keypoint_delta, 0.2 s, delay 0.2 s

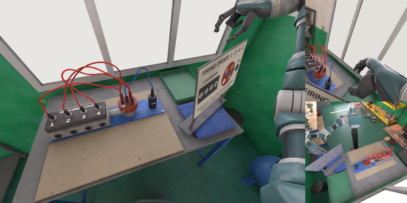R 276 169 509, -49 87 5, -59 -37 71, 47, tips 15 16 125, 24 77 126, 6 78 125, -10 40 66, -21 39 60. Base. Camera 681, 0 74 67, 100 1 0

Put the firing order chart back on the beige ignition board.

R499500500504501496498498503t500500500i500500500r500499500l500500500 B508461499
